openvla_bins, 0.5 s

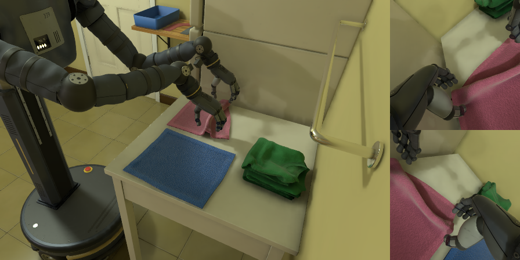R 48 -22 965, -4 79 61, 99 10 -6, 52, tips 15 14 124, 21 80 125, 4 80 125, -12 80 121, -27 82 109. L 115 -132 1107, -4 79 62, -94 -24 25, 52, tips 15 -13 124, 21 -80 126, 4 -81 126, -13 -81 121, -28 -83 109. Base. Camera 1422, 4 -79 -61

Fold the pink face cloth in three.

128 135 135 128 124 125 139 128 128 128 128 128 128 128 128 128 128 128 128 128 128 128 128 133 133 128 128 128 137 128 128 128 128 128 128 128 128 128 128 128 128 128 128 128 128 128 128
